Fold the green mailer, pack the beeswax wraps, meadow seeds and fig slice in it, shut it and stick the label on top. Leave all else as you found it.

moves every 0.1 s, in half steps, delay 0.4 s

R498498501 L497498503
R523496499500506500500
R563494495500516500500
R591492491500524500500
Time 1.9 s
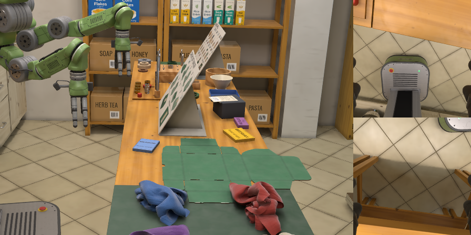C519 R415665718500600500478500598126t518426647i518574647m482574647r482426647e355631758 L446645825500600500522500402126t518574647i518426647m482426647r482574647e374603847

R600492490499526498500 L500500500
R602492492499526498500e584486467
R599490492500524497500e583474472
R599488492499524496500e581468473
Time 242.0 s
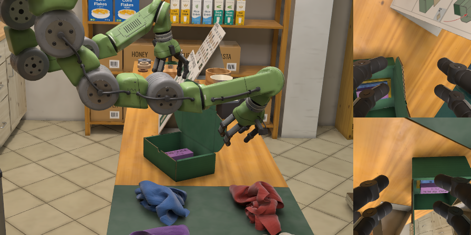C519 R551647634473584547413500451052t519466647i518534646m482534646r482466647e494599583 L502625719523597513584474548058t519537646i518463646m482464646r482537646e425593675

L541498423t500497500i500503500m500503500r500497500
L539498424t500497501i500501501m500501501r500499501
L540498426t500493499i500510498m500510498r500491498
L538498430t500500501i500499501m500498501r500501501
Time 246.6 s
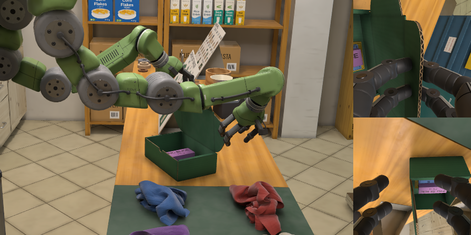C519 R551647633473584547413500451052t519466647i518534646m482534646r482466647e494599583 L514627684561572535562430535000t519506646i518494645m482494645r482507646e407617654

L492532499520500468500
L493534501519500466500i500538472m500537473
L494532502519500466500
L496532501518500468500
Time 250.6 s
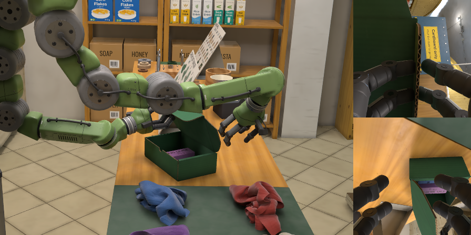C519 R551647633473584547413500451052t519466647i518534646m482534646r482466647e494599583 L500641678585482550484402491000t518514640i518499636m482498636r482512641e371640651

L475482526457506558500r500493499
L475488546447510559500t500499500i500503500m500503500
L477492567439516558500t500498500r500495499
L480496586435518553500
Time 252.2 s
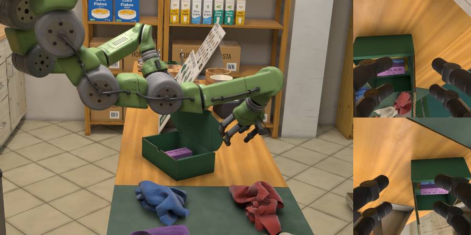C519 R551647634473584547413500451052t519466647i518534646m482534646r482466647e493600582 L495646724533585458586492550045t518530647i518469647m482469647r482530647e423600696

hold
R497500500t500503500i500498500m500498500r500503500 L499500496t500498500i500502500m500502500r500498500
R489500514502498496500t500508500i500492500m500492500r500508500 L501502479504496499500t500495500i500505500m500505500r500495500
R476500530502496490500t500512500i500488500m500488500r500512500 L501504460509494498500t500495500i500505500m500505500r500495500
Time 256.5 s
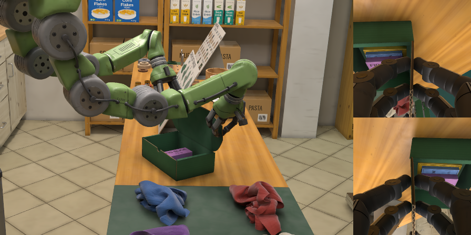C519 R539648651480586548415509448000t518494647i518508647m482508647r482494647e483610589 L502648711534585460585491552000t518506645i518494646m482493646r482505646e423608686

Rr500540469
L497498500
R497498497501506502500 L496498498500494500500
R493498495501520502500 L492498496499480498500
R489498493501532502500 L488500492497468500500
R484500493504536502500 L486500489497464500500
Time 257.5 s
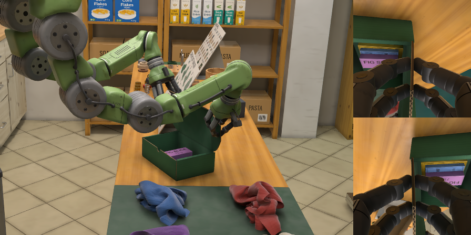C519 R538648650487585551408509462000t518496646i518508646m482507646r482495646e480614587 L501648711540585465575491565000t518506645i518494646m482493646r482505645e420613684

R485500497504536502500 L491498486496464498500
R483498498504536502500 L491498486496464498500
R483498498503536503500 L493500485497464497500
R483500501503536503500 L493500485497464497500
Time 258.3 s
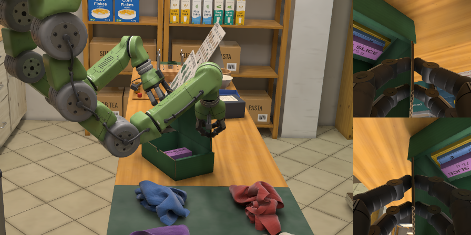C519 R533648649515583554402507516000t518496646i518507646m482507646r482495646e463631582 L498649706556582489529493595000t518506645i518494646m482493646r482505645e408631671

R485500504503536500500 L500500484496464498500
R487500506504536502500 L500498484496464498500
R485500507503536503500 L500498484499464498500
R486500509503536503500 L500498484499464498500
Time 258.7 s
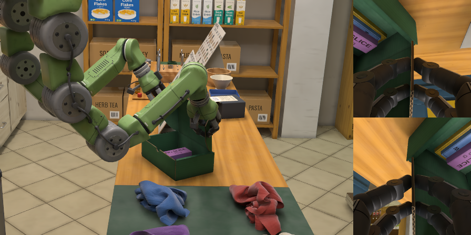C519 R531649650526582551408505538000t518496646i518507646m482507646r482495646e458634581 L498649704558582500507495600000t518506645i518494646m482493646r482505645e405634667

R486498509504536502500 L501498486497464497500
R488498510504536502500 L503498485497464497500
R488500510503536500500 L504500486496464498500
R490500510503536500500 L504498486496464498500
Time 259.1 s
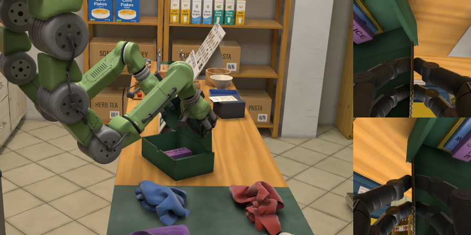C519 R529649651538581544421503561000t518496646i518508646m482507646r482495646e453635581 L498649702557581514481497598000t518506645i518494646m482493646r482505645e403635662

R490498510504536502500 L506498485497464500500
R492498512503536503500 L507498487499464498500i500540468r500463472
R488502507505530496500 L501502486502470493500
R481510495513516484500 L487510484509484482500
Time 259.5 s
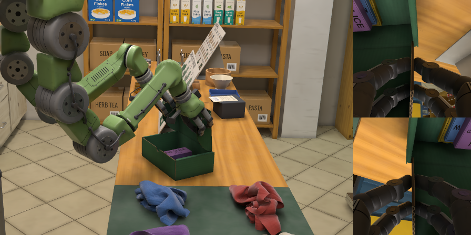C519 R527649653548581535440501580000t518496646i518508646m482507646r482495646e450636583 L499649699553581526456500590000t518506645i518494646m482493646r482505645e402636659

R473516486517504473500 L476516483515496475500
R472518481519500469500 L470518483519500469500
R473522483519500469500 L473520483519500469500
R477524485519500469500 L477522485519500469500
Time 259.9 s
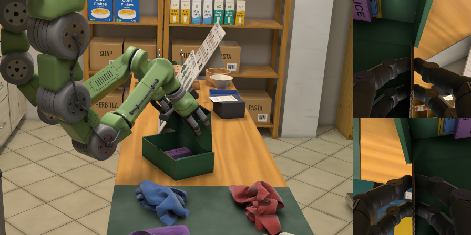C519 R526649655556579526460499591000t518496646i518508646m482507646r482495646e449635586 L500650697548579538436501577000t518506645i518494646m482493646r482505645e404636656

R480528485519498469500 L480526488519502469500
R481528487522498470500 L480526488520502468500
R481528487520500468500 L480526488520500468500
R483530485520500468500 L481528490520500468500
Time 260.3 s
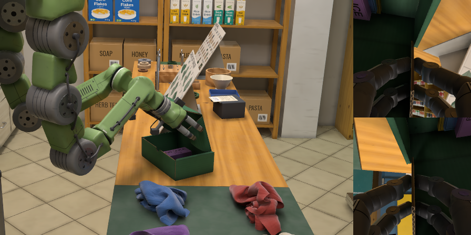C519 R521653652571562534460496591000t518496646i518508646m482507646r482495646e437641573 L495653694562562548436505577000t518506645i518494646m482493646r482505645e387641651

R484532487520500468500 L482530491519500469500
R486534489519500469500t500528481m500460469r500539470 L485530491519500469500
R489528493515498475500 L489526493515500475500
R493518495510498487500 L495514494
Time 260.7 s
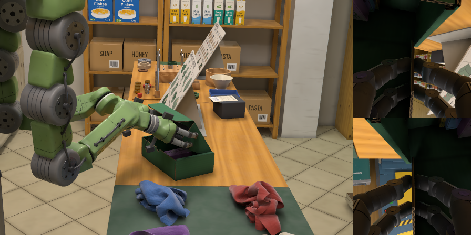C519 R517658649583537542458492590000t518496646i518507646m482507646r482495646e427643557 L491659692575537555438508578000t518506645i518494646m482493646r482505645e368642649

hold
L500498500500500497500
hold
R497500500
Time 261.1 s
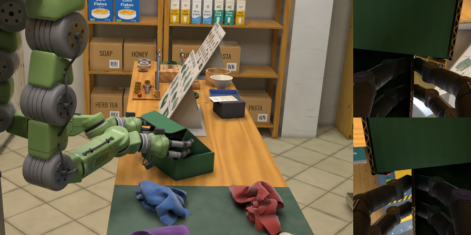C519 R515663648587519545456490589000t518496646i518507646m482507646r482495646e425642553 L489663691580519557440510580000t518506645i518494646m482493646r482505645e363641649

L499496498
Rt500517491i500475486m500475485r500524486 Lt500484491i500525485m500524486r500477487
Rt500502499i500497499m500497499r500503499 Lt500498499i500503499m500503499r500497499
Rt500499500i500501500m500501500r500499500 Lt500501500i500499500m500499500r500501500
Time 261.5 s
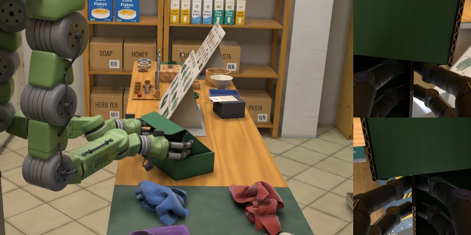C519 R515663648587518545456489589000t518496646i518507646m482507646r482495646e424642552 L489663691580518557441510580000t518506645i518494646m482493646r482505645e363641649

Rt500499500i500501500m500501500 Lt500501500i500499500m500499500
Rt500499499i500502499m500501499r500499499 Lt500501499i500499499m500499499r500501499
Rt500499499m500502499r500499499 Lt500501499i500498499m500498499r500501499
Rt500492499i500508500m500508499r500491499 Lt500508500i500491500m500492500r500508500
Rt500489500i500508501m500509501r500489500 Lt500510501i500491501m500492501r500509501
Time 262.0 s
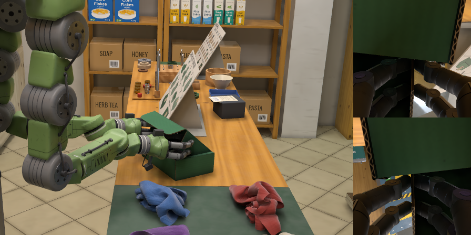C519 R515663648587518546456489589001t518493647i518509646m482510647r482493647e425642552 L489663691580518557441511580001t518509646i518492646m482491646r482508646e363641649

Rt500492500i500506501m500506501 Lt500507501r500508500
Rt500497501 Lr500504500
Rr500499500 Lt500499500m500498500r500501500
Lt500499500
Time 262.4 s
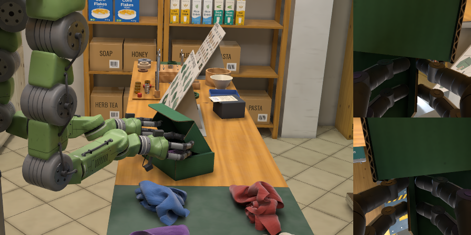C519 R515663648587518546456489589010t518487646i518514646m482514645r482487646e425642552 L489663691580517557441511580011t518514646i518487646m482487646r482514646e363641649

R491498492r500501500 L491500495i500499500r500499500
R471498477 L472498484
R457496460499498498500 L451496478
R458490442496496495500 L436492482503502500500
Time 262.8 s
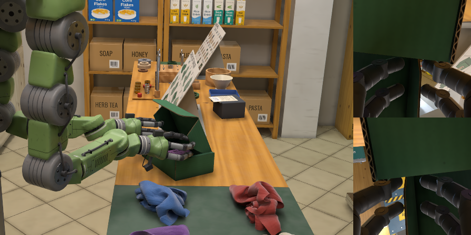C519 R515663648587518546456489589019t518482647i518517646m482518646r482481646e425642552 L489663691580518557441511580019t518518646i518483646m482482646r482519647e363641649

R473482432492494494500 L433488497507506502500
R496470431487490500500 L440482521511510507500
R514460437481488505500 L445478537510510510500
R517452455482492510500 L459470536504506512500
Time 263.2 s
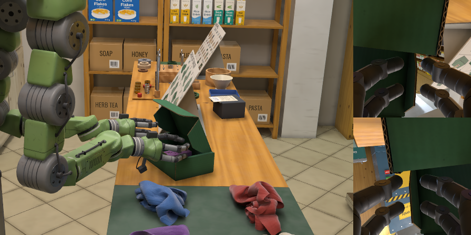C519 R509663643587518546455490589019t518482647i518517646m482518646r482482646e422641547 L482663688580518557441511580020t518518646i518482646m482482646r482518646e358640649

R510452481484498515500 L479462522497502515500
R501454502485498523500 L496458508490502519500
R499458508485498525500e509500514 L501460502488504523500e513502494
R499458508483498527500e530514540 L502460499488504523500e510504497
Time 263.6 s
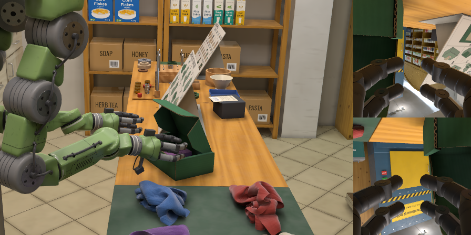C519 R509655628583526550449499586019t518482647i518517646m482518646r482482646e409635537 L469658693582520553446502584020t518518646i518482646m482482646r482518646e344634640

R501456514480500529500e550522562 L507458502486502527500e541512506
R504450527473500537500e581518596 L515454509479500535500e578520519
R509448539471500544500 L523446512474500541500
R512448552469500551500 L536454525473502546500
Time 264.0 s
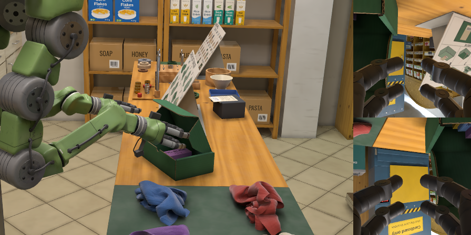C519 R509646629576545547448500585019t518482647i518517646m482518646r482482646e412636543 L468650694579536549447500585020t518518646i518482646m482482646r482518646e346633638

R513454564466500553500 L551470541471500547500
R514454574468502552500 L563478552471500547500
R511460576471502550500 L570484551470498545500
R505466576473502546500 L572490547471498544500
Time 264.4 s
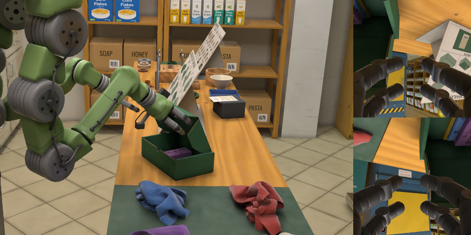C519 R509638634562568538447501585019t518482647i518517646m482518646r482482646e425638558 L471642695568559543447500585020t518518646i518482646m482482646r482518646e359636642

R493478570481500534500 L576502531475500539500
R482494566490500519500 L585518513480500532500
R476512563 L591530501483500530500
R476518563500500503500 L594538495485500525500
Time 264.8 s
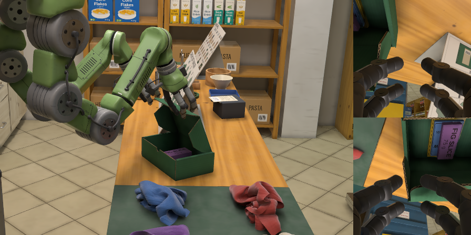C519 R511631649533592520448500585019t518482647i518517646m482518646r482482646e450625588 L484639705545585528448500585020t518518646i518482646m482482646r482518646e397634658

R483514545 L599540494485500523500
R491506520 L599542494486500521500
L572532493491498518500i500498501
L532516492
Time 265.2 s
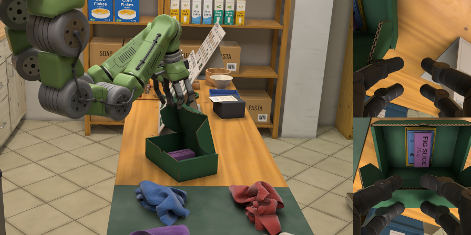C519 R507631665521597512448500585019t518482647i518517646m482517646r482482646e458612604 L504645708521597513448500585018t518518646i518483646m482482646r482518646e428617671

hold
Rm500501501
L496498498500500497500
hold
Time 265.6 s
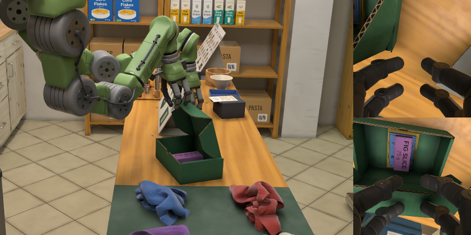C519 R507632668520597513448500585019t518482647i518517646m482517646r482482646e458613606 L519651708507600505448500585020t518518646i518482647m482482646r482518646e443605675

hold
R502502499
hold
R499500498
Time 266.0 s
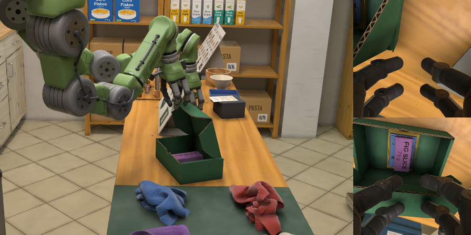C519 R506632668521597513448500585019t518482647i518517646m482518647r482482646e458613605 L519651707509599505447500585020t518518646i518482647m482482646r482518646e443605675

hold
hold
L473498524502502496500t500504500i500497499m500497500r500503500
Rm500501500 L450500546504504492500t500509500i500491499m500491500r500509500
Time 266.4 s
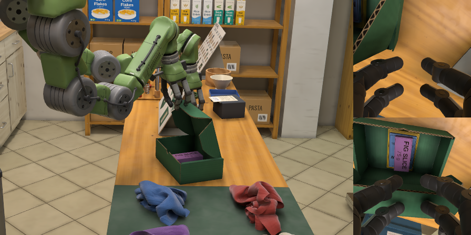C519 R506632668520597513448500585019t518482647i518517646m482518647r482482646e458613605 L519652707509599505447500585020t518518646i518482647m482482646r482518646e443605675

L437504533509508482500t500509500i500491500m500491500r500509500
L438504506514510473500t500506500
L439506485516512469500
Rm500501500 L445506477518514468500
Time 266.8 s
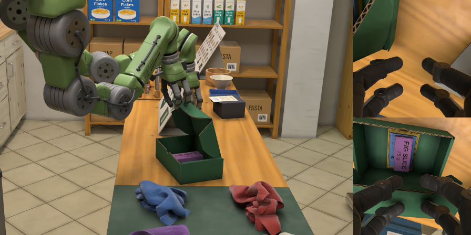C519 R507633668520597513448500585019t518482647i518517646m482518647r482482646e458613606 L516651711511599506448500586024t518520646i518480647m482480646r482520646e442607676

L449508472518514468500
L450508471515514467500
L452510467515514467500
L454510460516514466500
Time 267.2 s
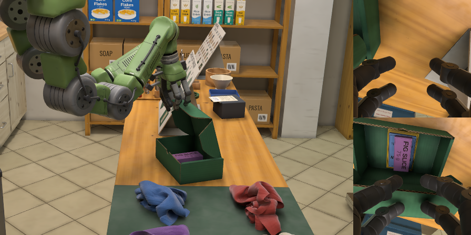C519 R506632668520597513448500585019t518482647i518517646m482518647r482482646e458613606 L503652712534593515456501590039t518528647i518473647m482473646r482527647e419625670

L458512449516514466500
L466512440515512467500
L496512431514512470500
Rm500499500 L523510430513510474500
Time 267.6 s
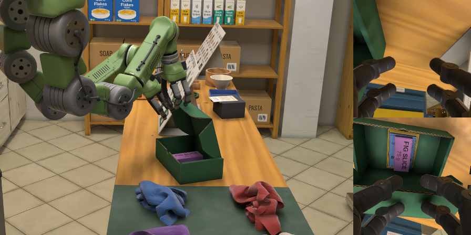C519 R506632668520597513448500585019t518482647i518517646m482518646r482482646e458613606 L495654707553582520465500594039t518528647i518472647m482472646r482527647e403634662

Re501498502 L524506450507506484500e474512490
hold
L502500496
L499500498499502498500
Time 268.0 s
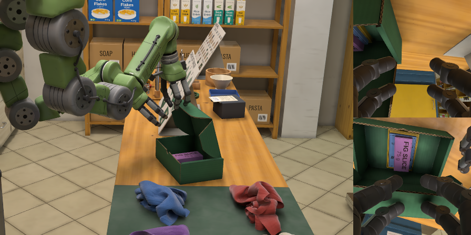C519 R506632668520597513448500585019t518482647i518517646m482518646r482482646e458613606 L492656693573565522473496596039t518528647i518472647m482472646r482527647e380639649

L499500498
hold
Rm500501500
hold
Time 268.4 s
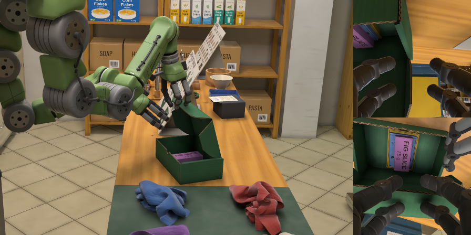C519 R506632668520597513448500585019t518482647i518517646m482517646r482482646e458613606 L494656690575563522474496597039t518528647i518472647m482472646r482527647e379641649

Rm500501501 L510496500t500495500i500505500m500505500r500495500
L525490503
L541486506t500495500i500505500m500505500r500495500
L545486507t500497499i500505499m500504499r500496499
L545484507t500490497i500515495m500514496r500486496
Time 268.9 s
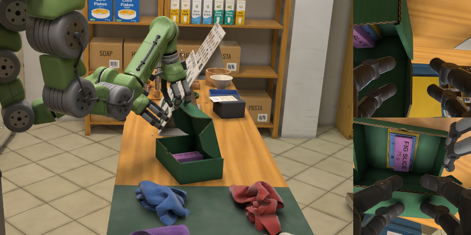C519 R506632668520597513448500585019t518482647i518517646m482517646r482482646e458613606 L494656690575562522475497597039t518528647i518472647m482472646r482527647e378641649

Rm500502500 L543484506t500498499i500503499m500503499r500497499
L534486503t500494499i500508498m500508498r500492498
L517492502t500505502i500493502m500494502r500506502
Lt500504502i500494502m500494502r500506502
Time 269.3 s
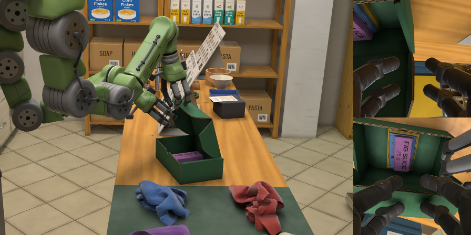C519 R506632668520597513448500585019t518482647i518517646m482517647r482482646e458613606 L501654692575562522475497597028t518522646i518478647m482478646r482522646e386640652

Li500493502
Lm500496501
Lt500495500i500504500m500504500r500496500
Lm500504500
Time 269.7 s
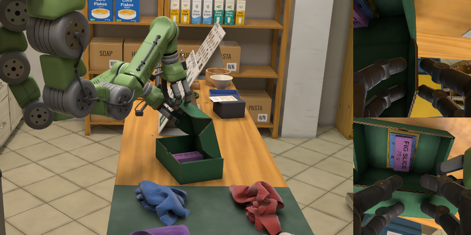C519 R506632668520597513448500585019t518482647i518517646m482518646r482482646e458613606 L508652693575563522475497597015t518517645i518486644m482485644r482515645e393640654

Rm500501501 Lt500495500m500505500
Lt500495500i500504500m500504500r500496500
Lt500495500i500504500m500504500r500496500
Lt500495500i500504500m500505500r500496500
